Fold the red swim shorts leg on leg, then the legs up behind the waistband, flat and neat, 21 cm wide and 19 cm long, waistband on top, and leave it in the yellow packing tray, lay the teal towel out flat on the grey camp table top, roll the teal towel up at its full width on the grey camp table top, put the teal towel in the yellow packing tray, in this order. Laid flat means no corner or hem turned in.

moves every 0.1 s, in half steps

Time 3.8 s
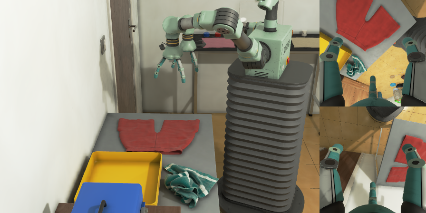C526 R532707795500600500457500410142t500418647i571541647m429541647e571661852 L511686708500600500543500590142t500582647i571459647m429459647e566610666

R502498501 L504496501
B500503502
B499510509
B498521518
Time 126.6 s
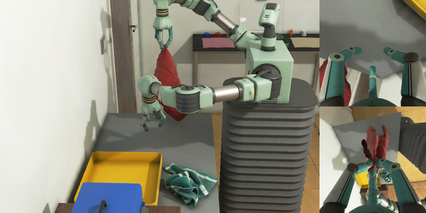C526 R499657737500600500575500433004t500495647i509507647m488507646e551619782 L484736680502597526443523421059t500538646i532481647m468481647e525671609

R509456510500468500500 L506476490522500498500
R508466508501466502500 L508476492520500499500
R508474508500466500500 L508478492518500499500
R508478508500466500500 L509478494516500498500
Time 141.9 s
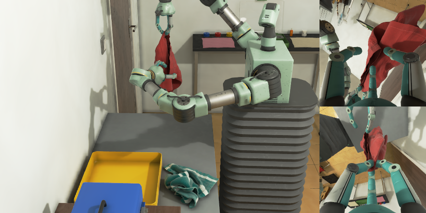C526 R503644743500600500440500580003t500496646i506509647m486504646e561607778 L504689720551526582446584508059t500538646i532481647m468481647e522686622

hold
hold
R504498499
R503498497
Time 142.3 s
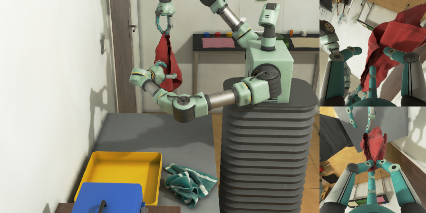C526 R503644743500600500440500580003t500496646i506509647m486504646e561607778 L504689720551526582446584508059t500538646i532481647m468481647e522686622

hold
hold
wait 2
L505500505
L509500510
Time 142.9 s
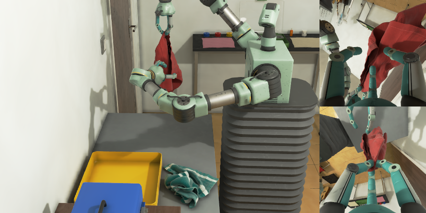C526 R503644742500600500440500580003t500496646i506509647m486504646e560607778 L504689720551526582446584508059t500538646i532481647m468481647e522686622

L515504517
L516506522
L519508526
L522508529
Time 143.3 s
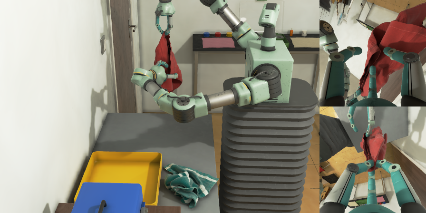C526 R503644742500600500440500580003t500496646i506509647m486504646e560607778 L506690724551526582446584508059t500538646i532481647m468481647e521688623

L522508529
L520508528499500498500
L516506522
L512502515
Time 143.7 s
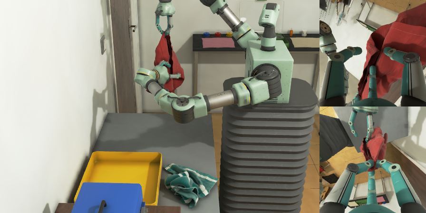C526 R503644743500600500440500580003t500496646i506509647m486504646e560607778 L509692729552526582446584508059t500538646i532481647m468481647e521690626

L508500508
hold
hold
hold
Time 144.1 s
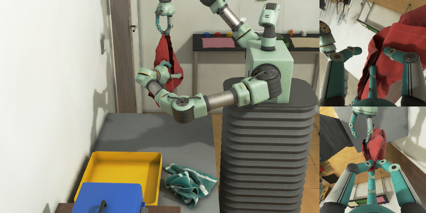C526 R503644743500600500440500580003t500496646i506509647m486504646e560607778 L510692730552526582446584508059t500538646i532481647m468481647e521690626

hold
Lt500495500i495503500m505503500
hold
hold
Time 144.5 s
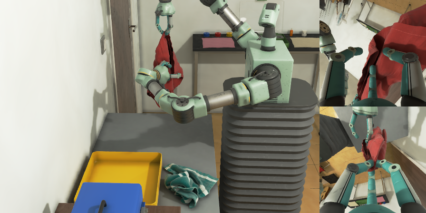C526 R503644743500600500440500580003t500496646i506509647m486504646e560607778 L510692730552526582446584508052t500534646i529483647m471483647e521690626

Lt500495500i495503500m505503500
Li495503500m505503500
Lt500495500i495503500
Lt500495500i495503500m505503500
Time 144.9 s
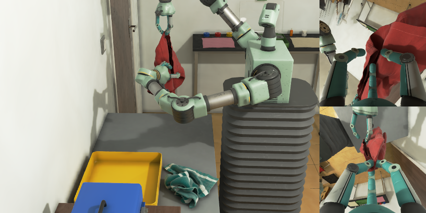C526 R503644743500600500440500580003t500496646i506509647m486504646e560607778 L510692730552526582446584508040t500529646i524486647m476486647e521690626

Li495503500m505503500
Lt500496500i495503500m505503500
Lt500496500i495503500m505503500
Lt500496500i495503500m505503500
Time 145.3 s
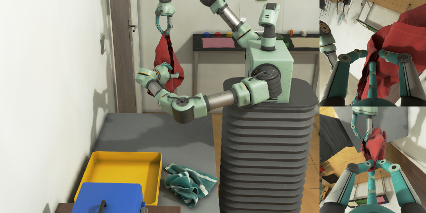C526 R503644743500600500440500580003t500496646i506509647m486504646e560607778 L510692730552526582446584508029t500524646i519489647m481489647e521690626

Lt500496500i495503500m505503500
Lt500496500i495503500m505503500
Lt500495500i495503499m505503499
Lt500495500i495503499m505503499
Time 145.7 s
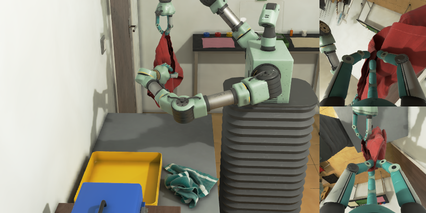C526 R503644743500600500440500580003t500496646i506509647m486504646e560607778 L510692730552526582446584508017t500519646i513493647m487492647e521690626

Lt500495500i495503500m505503500
Lt500495500
Lt500495500i496502500m504502500
Lt500495500i495503500m505503500
